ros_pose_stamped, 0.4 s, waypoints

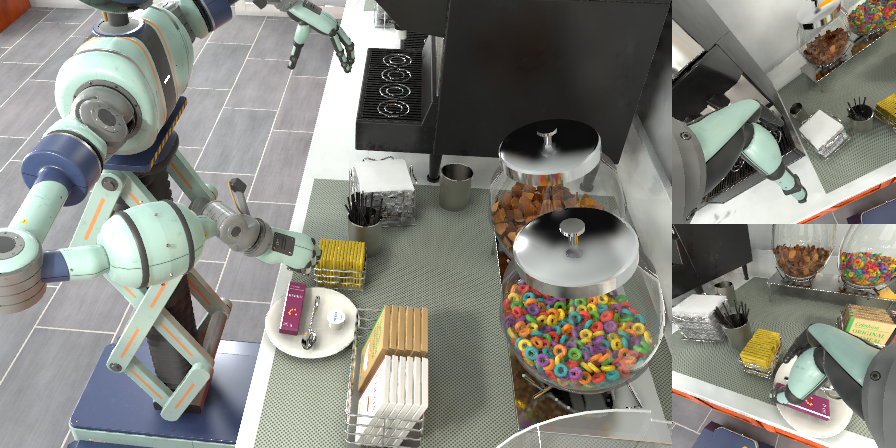R 418 -273 110, -7 49 -87, 100 0 -8, 29, tips 15 17 125, 15 78 126, 6 43 74, -10 40 66. L 420 98 321, 1 0 -100, -100 0 -1, 96, tips 15 12 123, 21 -106 124, 4 -106 125, -13 -107 122. Camera 591 -1174 947, -8 77 -64, 99 11 0
right_pose: {position: {x: 0.4177, y: -0.2732, z: 0.1104}, orientation: {x: -0.691, y: -0.676, z: -0.154, w: 0.207}}
right_gripper: {position: 0.0288}
right_thumb: {thumb_x: 0.0151, thumb_y: 0.0166, thumb_z: 0.1246}
right_index: {index_x: 0.0149, index_y: 0.0776, index_z: 0.1256}
right_middle: {middle_x: 0.0060, middle_y: 0.0433, middle_z: 0.0745}
right_ring: {ring_x: -0.0101, ring_y: 0.0402, ring_z: 0.0662}
left_pose: {position: {x: 0.4197, y: 0.0982, z: 0.3210}, orientation: {x: -0.707, y: 0.707, z: -0.002, w: 0.002}}
left_gripper: {position: 0.0960}
left_thumb: {thumb_x: 0.0150, thumb_y: 0.0120, thumb_z: 0.1231}
left_index: {index_x: 0.0211, index_y: -0.1057, index_z: 0.1242}
left_middle: {middle_x: 0.0040, middle_y: -0.1062, middle_z: 0.1253}
left_ring: {ring_x: -0.0126, ring_y: -0.1069, ring_z: 0.1215}

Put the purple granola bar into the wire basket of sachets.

right_pose: {position: {x: 0.4159, y: -0.2718, z: 0.0282}, orientation: {x: -0.691, y: -0.675, z: -0.150, w: 0.211}}
right_gripper: {position: 0.0289}
right_thumb: {thumb_x: 0.0152, thumb_y: 0.0164, thumb_z: 0.1246}
right_index: {index_x: 0.0154, index_y: 0.0767, index_z: 0.1253}
right_middle: {middle_x: 0.0060, middle_y: 0.0438, middle_z: 0.0743}
right_ring: {ring_x: -0.0101, ring_y: 0.0409, ring_z: 0.0663}
left_pose: {position: {x: 0.4203, y: 0.0981, z: 0.3209}, orientation: {x: -0.707, y: 0.707, z: -0.002, w: 0.002}}
